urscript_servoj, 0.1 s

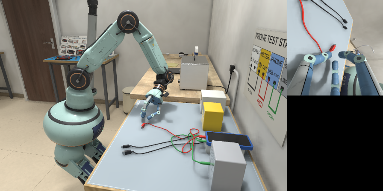R joints -18 29 114 -46 76 -140, 328 -59 43, -27 -79 -56, -91 2 41, 21, tips 0 -18 146, 16 10 146, -16 10 146. Torso joints 214. Base. Camera 510 -870 489, -21 90 -38, 97 22 -2
servoj([-0.3106, 0.5099, 1.9984, -0.8015, 1.3240, -2.4410])
rq_move(217)
set_thumb([0.000, -0.018, 0.146])
set_index([0.016, 0.010, 0.146])
set_middle([-0.016, 0.010, 0.146])
set_torso([0.214])
set_base([0.000, 0.000, 0.0000])

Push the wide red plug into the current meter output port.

servoj([-0.2885, 0.5080, 2.0055, -0.8108, 1.3132, -2.4435])
rq_move(218)
